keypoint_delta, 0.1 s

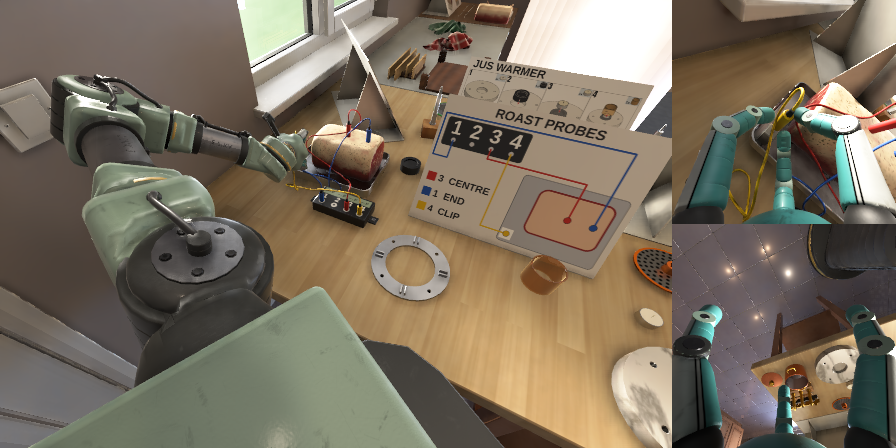R 497 300 -266, 0 100 0, -15 0 99, 142, tips 0 -82 147, 71 41 147, -71 41 147. L -108 469 705, 9 47 88, 54 -76 35, 26, tips 0 21 147, 18 -10 147, -18 -10 146. Base. Head 57 48. Camera 1423, 0 74 67, 100 0 0

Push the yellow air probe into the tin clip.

R500500500 L502473519495558470497541459t500500500i500500500m500500500 B500500500
